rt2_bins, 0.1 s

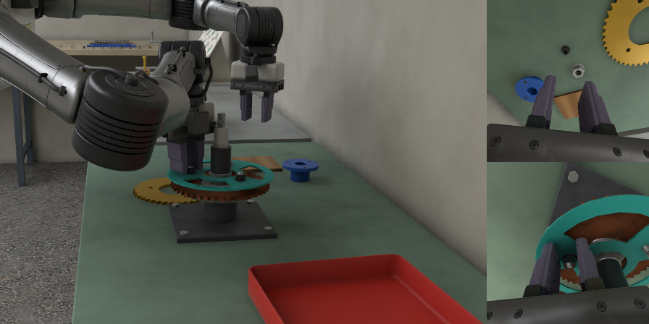R 399 -136 110, 4 -6 -100, 79 62 0, 23. L 534 46 161, 0 0 -100, -92 38 0, 30. Base. Camera 419 -1238 418, 7 96 -27, 100 -6 3

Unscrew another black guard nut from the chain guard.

0 128 128 128 128 128 128 236 128 128 128 128 128 128 174 128 128 128
